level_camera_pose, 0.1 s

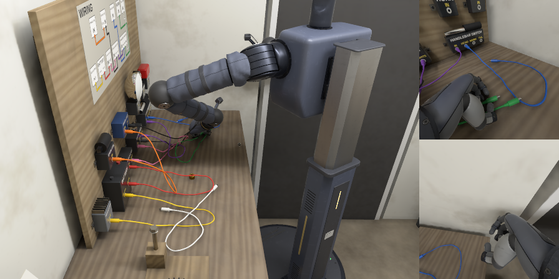R 165 566 1565, -54 84 -6, 17 18 97, 11, tips 17 28 107, 17 66 108, 6 43 74, -10 41 66, -21 39 59. L -27 780 1379, 19 86 48, 93 0 -38, 10, tips 17 -29 106, 17 -65 108, 7 -43 74, -10 -40 66, -21 -39 59. Base. Camera 781, 1 51 86, 100 -1 0
R541641641446584494517518597011t500500500i500500500m500500500r500500500l500500500 L493695595519586548593500462010t500500500i500500500m500500500r500500500l500500500 B500500500

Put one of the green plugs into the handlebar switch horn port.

Ri500499500 L493696595519586548593500462011r500500499
